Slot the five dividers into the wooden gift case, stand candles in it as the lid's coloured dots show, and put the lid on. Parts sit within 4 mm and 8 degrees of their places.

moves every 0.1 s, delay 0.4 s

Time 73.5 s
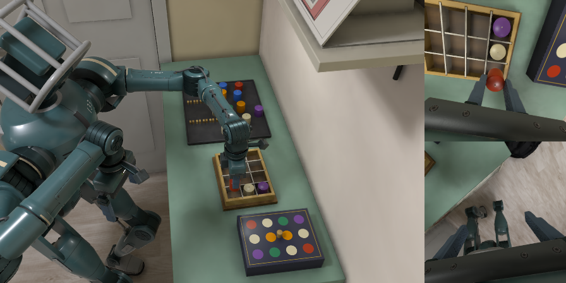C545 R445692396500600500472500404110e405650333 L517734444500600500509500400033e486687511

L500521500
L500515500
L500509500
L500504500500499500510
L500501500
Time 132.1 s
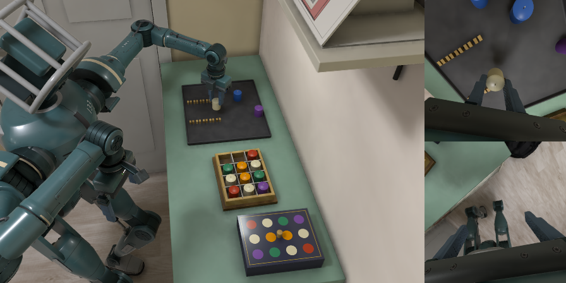C545 R445692396500600500472500404110e405650333 L502736547500600500582500443033e434683579

L519499435e547508466
L518501436
L518501435
L518502435
L517503438
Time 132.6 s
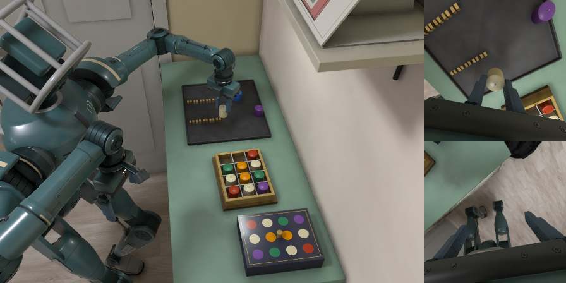C545 R445692396500600500472500404110e405650333 L509731524500600501582500443033e451687570

L512505454499500500500
L507505473
L504504488
hold
hold
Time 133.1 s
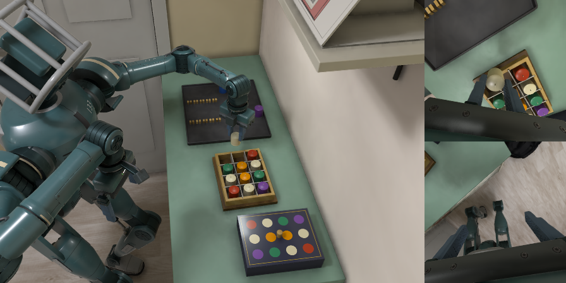C545 R445692396500600500472500404110e405650333 L520732486500600501582501443033e476692543

hold
hold
hold
L500506500
L499513501
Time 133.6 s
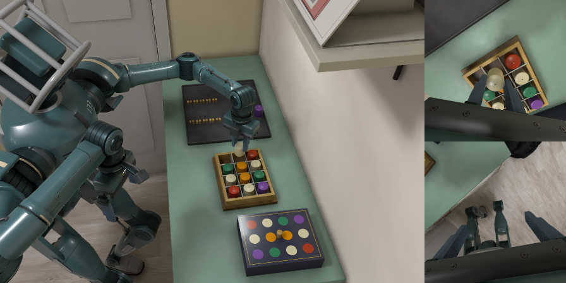C545 R445692396500600500472500404110e405650333 L522734481500600500582500443033e477693540

L499519501
L500522500
L500520500
L500516500
L500509500
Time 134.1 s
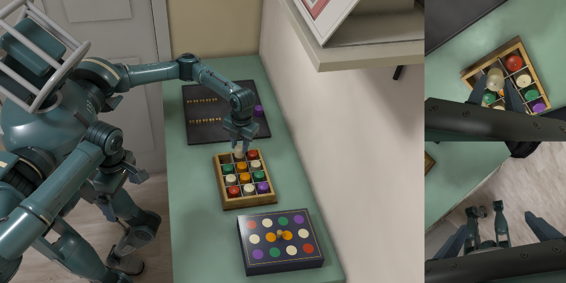C545 R445692396500600500472500404110e405650333 L522739481500600500582500443033e477695541

L500504500500500500510
hold
L500502500
hold
L500498500
